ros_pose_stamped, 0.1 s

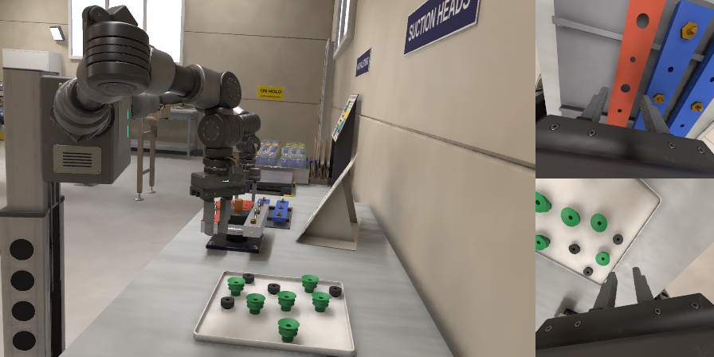R 389 -450 167, 0 0 -100, -84 -55 0, 27. L 543 325 60, 1 0 -100, 97 -25 0, 54. Base. Camera 328 -1397 450, 17 97 -18, 98 -16 7
right_pose: {position: {x: 0.3890, y: -0.4499, z: 0.1668}, orientation: {x: 0.880, y: -0.476, z: 0.001, w: 0.000}}
right_gripper: {position: 0.0271}
left_pose: {position: {x: 0.5431, y: 0.3245, z: 0.0604}, orientation: {x: 0.790, y: 0.613, z: 0.002, w: 0.001}}
left_gripper: {position: 0.0543}
base: {forward: 0.0000, left: 0.0000, turn_left: 0.000}

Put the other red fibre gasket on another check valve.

right_pose: {position: {x: 0.3889, y: -0.4502, z: 0.1667}, orientation: {x: 0.880, y: -0.476, z: 0.001, w: 0.000}}
left_pose: {position: {x: 0.5437, y: 0.3245, z: 0.0580}, orientation: {x: 0.790, y: 0.613, z: 0.002, w: 0.001}}
